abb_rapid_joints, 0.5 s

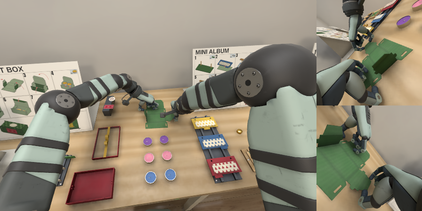R joints 137 -9 16 103 11 3 7, 562 -78 10, 0 0 -100, 100 10 0, 20, tips 13 17 91, 14 60 92, 5 38 53, -8 35 48. L joints 105 10 42 53 9 -54 -87, 605 51 -1, -8 -1 -100, -13 99 0, 27, tips 13 -12 91, 13 -67 91, 5 -37 62, -9 -34 56. Torso joints 590. Base. Head 0 46. Camera 133 0 525, 69 0 -72, 0 -100 0
T_ROB_R: MoveAbsJ [136.8,-9.0,15.8,102.7,10.8,3.2,7.4], vmax, fine, tool0;
T_ROB_R: g_MoveTo 19.6;
T_ROB_R: Set_thumb [12.8,16.8,90.9];
T_ROB_R: Set_index [13.8,60.3,91.5];
T_ROB_R: Set_middle [5.1,37.6,53.0];
T_ROB_R: Set_ring [-8.3,35.5,47.5];
T_ROB_L: MoveAbsJ [105.4,10.3,41.6,52.8,9.5,-54.4,-86.7], vmax, fine, tool0;
T_ROB_L: g_MoveTo 27.2;
T_ROB_L: Set_thumb [13.2,-11.9,90.6];
T_ROB_L: Set_index [13.1,-67.0,91.1];
T_ROB_L: Set_middle [5.3,-36.6,61.9];
T_ROB_L: Set_ring [-8.8,-33.7,55.5];
Set_torso [590.5];
Set_base [0.0,0.0,0.0];
Set_head [0.0,45.9];

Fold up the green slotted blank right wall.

T_ROB_R: MoveAbsJ [139.6,-10.3,17.8,101.8,11.9,-0.3,9.1], vmax, fine, tool0;
T_ROB_R: g_MoveTo 4.6;
T_ROB_R: Set_thumb [14.2,22.2,89.3];
T_ROB_R: Set_index [14.9,53.8,89.1];
T_ROB_R: Set_middle [5.2,37.7,52.9];
T_ROB_R: Set_ring [-8.2,34.8,48.2];
T_ROB_L: MoveAbsJ [104.6,9.5,41.0,52.0,9.8,-54.5,-86.7], vmax, fine, tool0;
T_ROB_L: g_MoveTo 30.4;
T_ROB_L: Set_thumb [13.2,-12.0,90.6];
T_ROB_L: Set_index [11.0,-72.7,93.4];
T_ROB_L: Set_middle [5.4,-36.6,61.8];
T_ROB_L: Set_ring [-8.8,-33.7,55.6];
Set_base [0.0,0.1,0.0];
